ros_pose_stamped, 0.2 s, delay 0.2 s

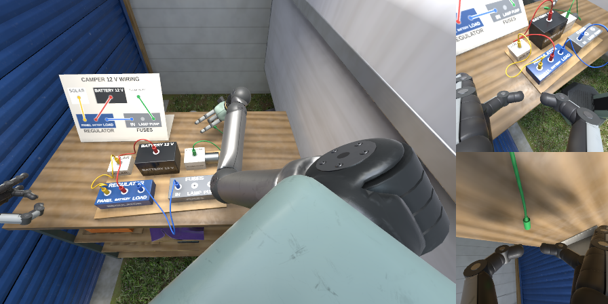R 664 -454 64, 58 13 -80, -5 99 12, 24, tips 0 -22 129, 23 101 131, 0 20 131, -23 102 129. L 626 210 180, 15 -71 -69, -98 -19 -2, 24, tips 0 22 129, 23 -99 133, 0 -20 131, -23 -103 129. Base. Head -41 52. Camera 112 -49 682, 46 -41 -79, -66 -75 0
right_pose: {position: {x: 0.6640, y: -0.4537, z: 0.0642}, orientation: {x: -0.006, y: 0.949, z: 0.068, w: 0.307}}
right_gripper: {position: 0.0238}
right_thumb: {thumb_x: 0.0000, thumb_y: -0.0216, thumb_z: 0.1287}
right_index: {index_x: 0.0230, index_y: 0.1009, index_z: 0.1307}
right_middle: {middle_x: 0.0000, middle_y: 0.0200, middle_z: 0.1307}
right_ring: {ring_x: -0.0230, ring_y: 0.1023, ring_z: 0.1291}
left_pose: {position: {x: 0.6258, y: 0.2102, z: 0.1800}, orientation: {x: 0.708, y: -0.587, z: 0.308, w: 0.244}}
left_gripper: {position: 0.0237}
left_thumb: {thumb_x: 0.0000, thumb_y: 0.0216, thumb_z: 0.1288}
left_index: {index_x: 0.0230, index_y: -0.0987, index_z: 0.1327}
left_middle: {middle_x: 0.0000, middle_y: -0.0198, middle_z: 0.1307}
left_ring: {ring_x: -0.0230, ring_y: -0.1026, ring_z: 0.1292}
base: {forward: 0.0000, left: 0.0000, turn_left: 0.000}
head: {pan: -0.724, tilt: 0.908}

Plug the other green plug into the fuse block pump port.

right_pose: {position: {x: 0.6692, y: -0.4559, z: 0.0427}, orientation: {x: 0.027, y: 0.950, z: 0.086, w: 0.300}}
right_thumb: {thumb_x: 0.0000, thumb_y: -0.0218, thumb_z: 0.1289}
right_index: {index_x: 0.0230, index_y: 0.1035, index_z: 0.1282}
right_middle: {middle_x: 0.0000, middle_y: 0.0197, middle_z: 0.1306}
right_ring: {ring_x: -0.0230, ring_y: 0.1023, ring_z: 0.1290}
left_pose: {position: {x: 0.6255, y: 0.2099, z: 0.1801}, orientation: {x: 0.708, y: -0.587, z: 0.308, w: 0.244}}
left_gripper: {position: 0.0238}
left_thumb: {thumb_x: 0.0000, thumb_y: 0.0215, thumb_z: 0.1288}
left_index: {index_x: 0.0230, index_y: -0.1028, index_z: 0.1287}
left_middle: {middle_x: 0.0000, middle_y: -0.0195, middle_z: 0.1306}
left_ring: {ring_x: -0.0230, ring_y: -0.1026, ring_z: 0.1294}
base: {forward: 0.0000, left: 0.0001, turn_left: 0.000}
